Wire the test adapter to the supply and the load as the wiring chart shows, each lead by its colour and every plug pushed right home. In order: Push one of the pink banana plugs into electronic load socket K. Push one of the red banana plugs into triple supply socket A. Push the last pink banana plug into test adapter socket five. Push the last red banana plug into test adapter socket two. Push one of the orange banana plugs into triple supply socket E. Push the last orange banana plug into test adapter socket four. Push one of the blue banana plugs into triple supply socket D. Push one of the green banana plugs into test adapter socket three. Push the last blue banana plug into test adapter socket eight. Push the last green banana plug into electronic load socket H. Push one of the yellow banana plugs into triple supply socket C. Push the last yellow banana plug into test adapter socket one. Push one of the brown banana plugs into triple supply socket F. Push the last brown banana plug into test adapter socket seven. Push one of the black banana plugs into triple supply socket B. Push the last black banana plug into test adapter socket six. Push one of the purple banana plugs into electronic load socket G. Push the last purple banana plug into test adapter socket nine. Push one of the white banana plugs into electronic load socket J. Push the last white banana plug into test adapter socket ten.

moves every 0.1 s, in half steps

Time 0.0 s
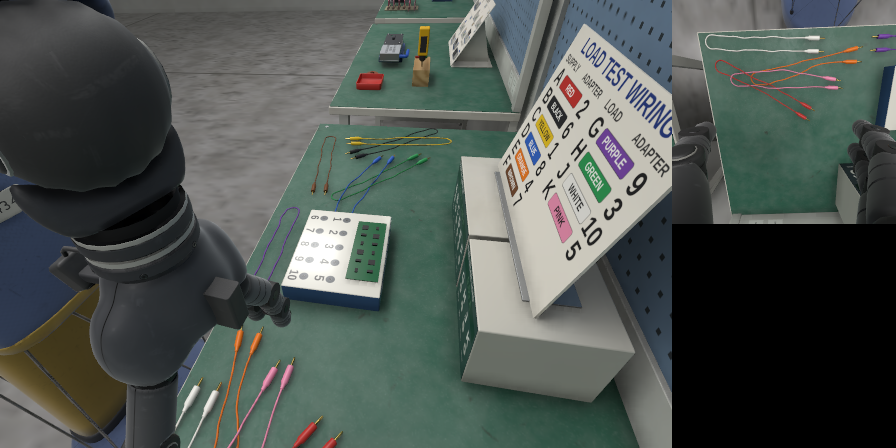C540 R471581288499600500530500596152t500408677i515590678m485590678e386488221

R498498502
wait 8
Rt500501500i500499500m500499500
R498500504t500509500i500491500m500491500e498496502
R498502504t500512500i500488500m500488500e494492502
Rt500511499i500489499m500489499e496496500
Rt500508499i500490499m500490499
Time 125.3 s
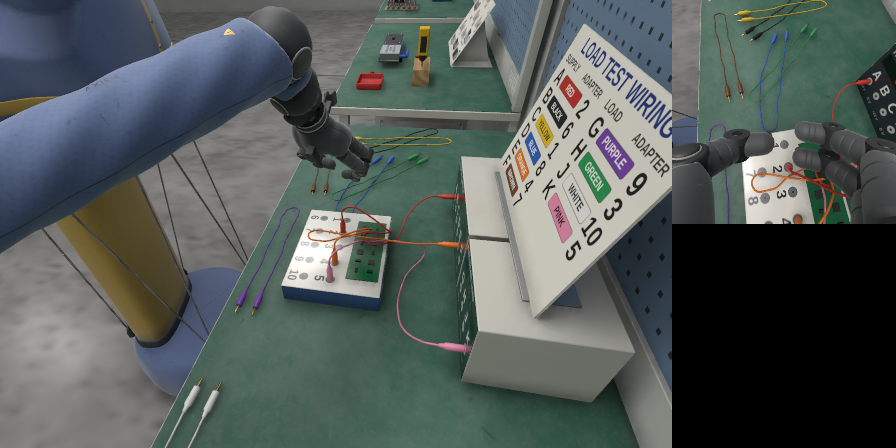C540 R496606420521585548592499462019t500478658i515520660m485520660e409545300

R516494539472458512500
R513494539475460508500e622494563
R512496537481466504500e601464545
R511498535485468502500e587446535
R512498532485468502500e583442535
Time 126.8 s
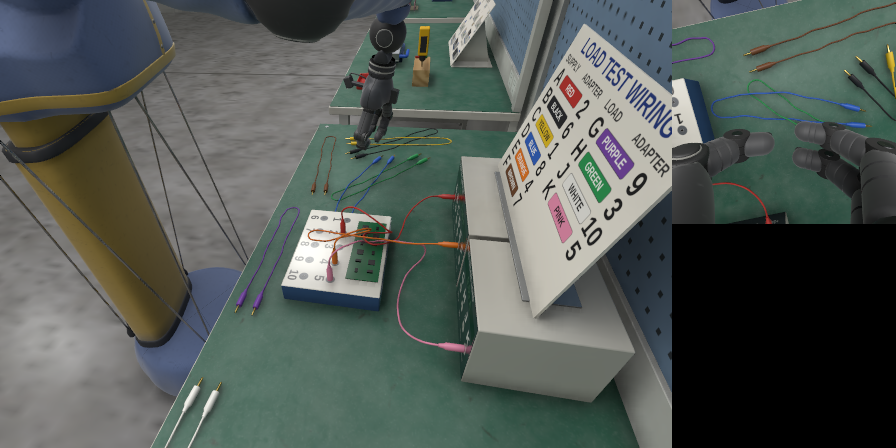C540 R515618469486599506539500592019t500478658i515520660m485520660e490508367

R533522596498420489500e554424640
R534524598500420488500e541446634
R533526596501420490500e529476624
R532528597503418489500e520496613
R533524596506418490500e513490606
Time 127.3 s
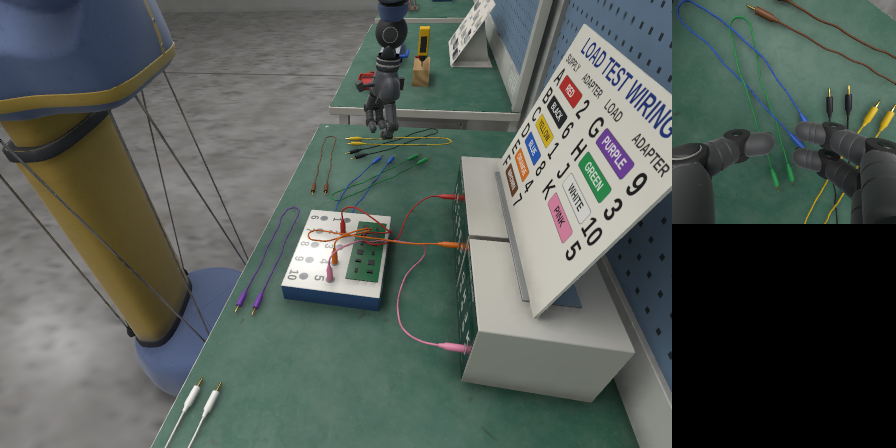C540 R525625495493600497464500593019t500478658i515520660m485520660e501495403

R529526592506422490500
R524520576505436493500
R517514557504454495500
R509506534504474495500
R500502512502490496500
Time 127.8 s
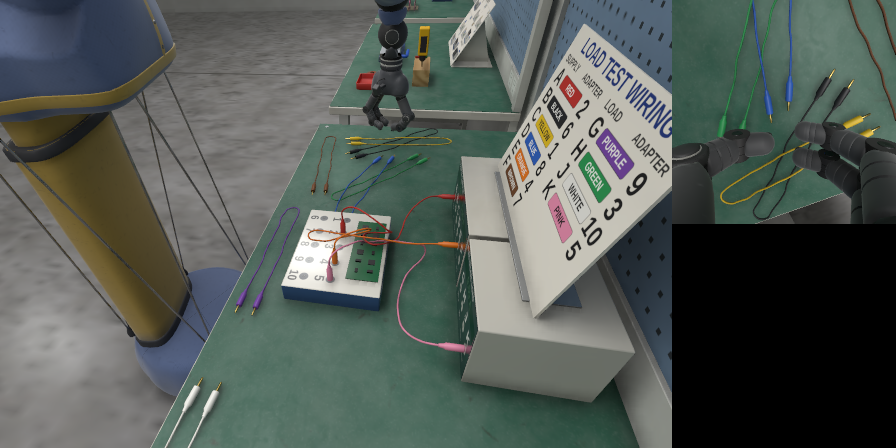C540 R532631512499600499422500563019t500478658i515520660m485520660e502494422

R497498502
hold
hold
R491508496502500499500
R479526484
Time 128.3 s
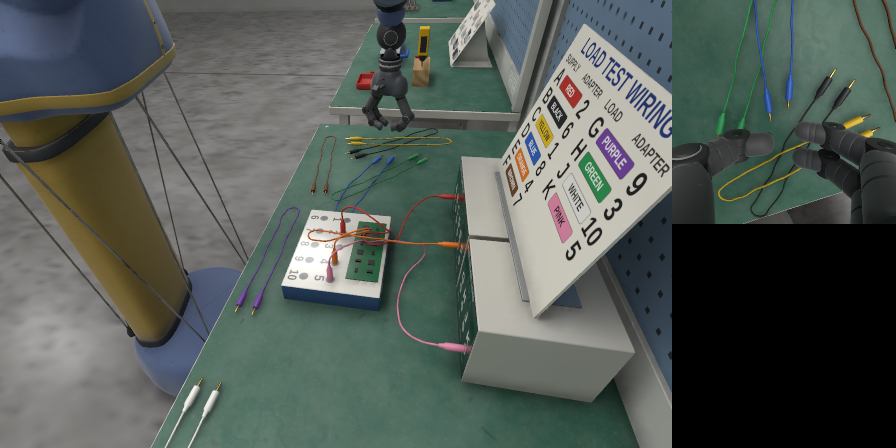C540 R531631512500600500421500562019t500478658i515520660m485520660e502495421

R465546467505500497500e498528457
R453560456507500496500
R458566460507500496500
R470570473
R487556489502500499500
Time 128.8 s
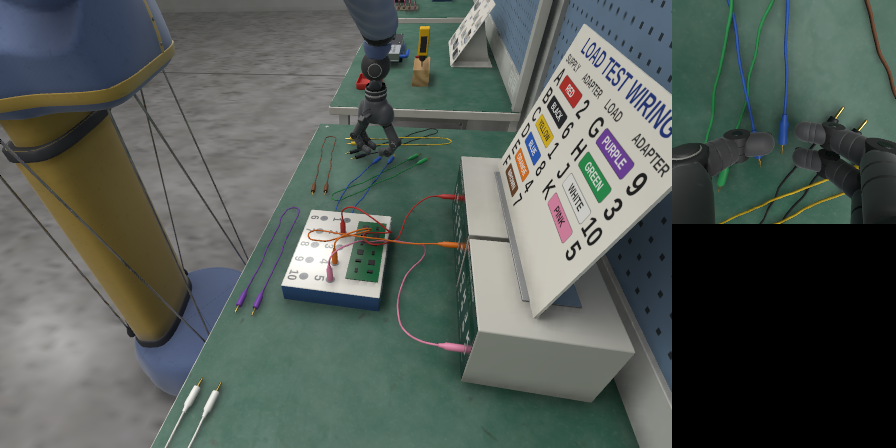C540 R522648503503600504421499562019t500478658i515520660m485520660e501505409

R494538501
R498518504
R497506502
hold
hold
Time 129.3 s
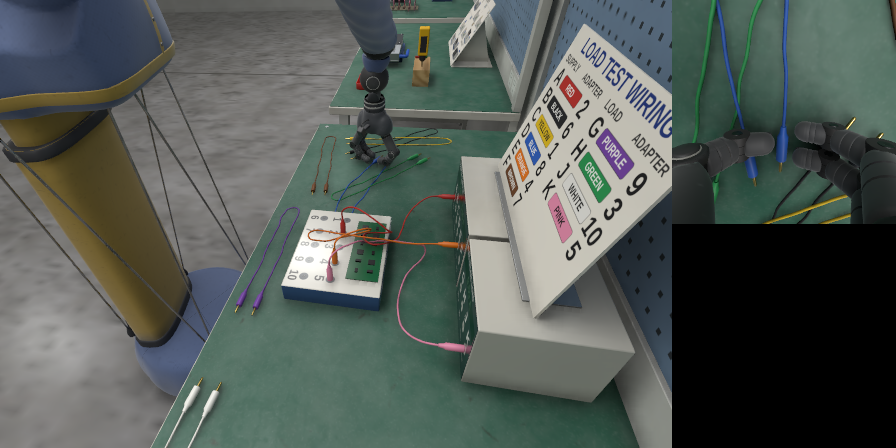C540 R522653503503600504421499562019t500478658i515520660m485520660e500509409

R498498501
Rm500501501
hold
Rt500503501i500497500m500497501
Rt500505500i500495500m500495500
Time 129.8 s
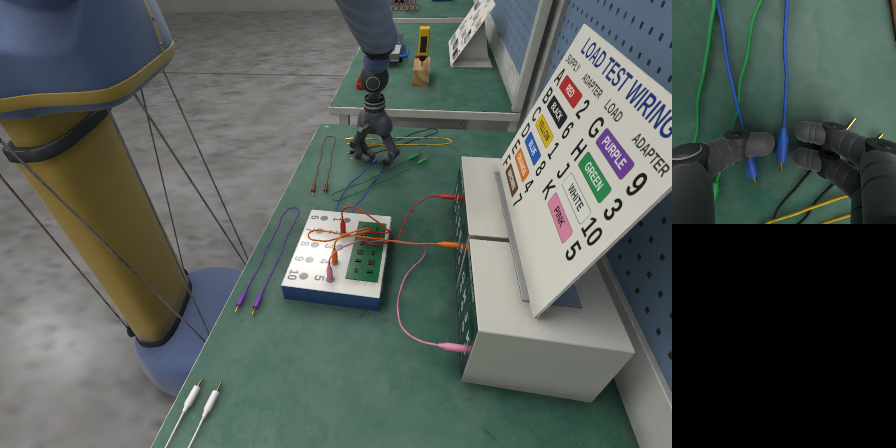C540 R522653503503600504421499562018t500479659i515520660m485520660e500509409

Ri500495500m500495500
Rt500504500i500495500m500494500
Rt500503500i500495500m500495500
Rt500503500i500495500m500495500
Rt500498500i500495500m500499500
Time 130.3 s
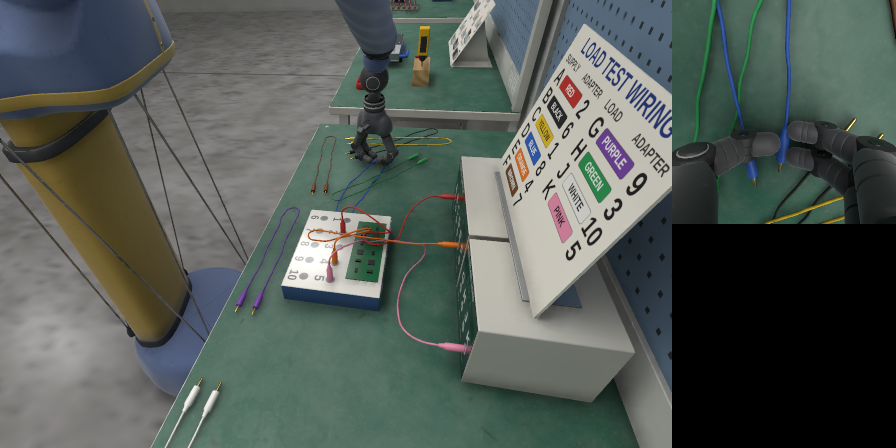C540 R522653503503600504421499562005t500485659i515512660m485513661e500509409

Ri500495500
Rt500503498i500498499m500497498
Ri500499498
Rt500505498m500496498
Ri500498499
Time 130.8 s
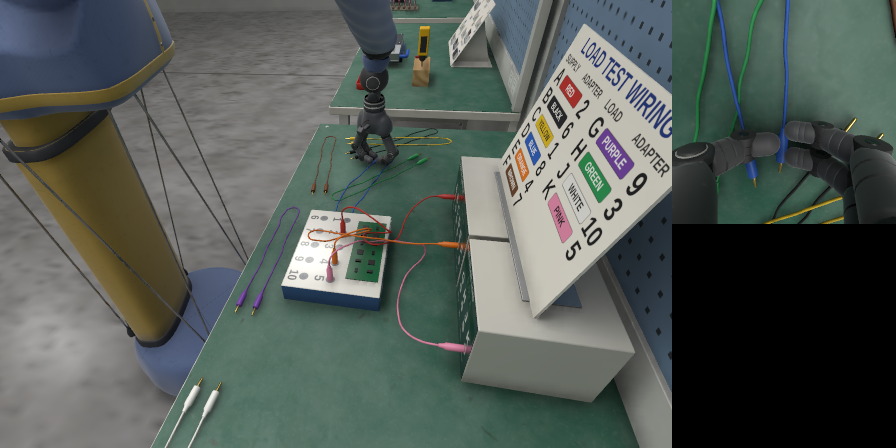C540 R522653503503600504421499562004t500484658i515510659m485512660e500509409

Ri500498499
Rt500504498m500496498
Rt500505498i500497499m500495498
R499496503
R503476505
R509450507499502498500t500507497i500496498m500494497e504466502
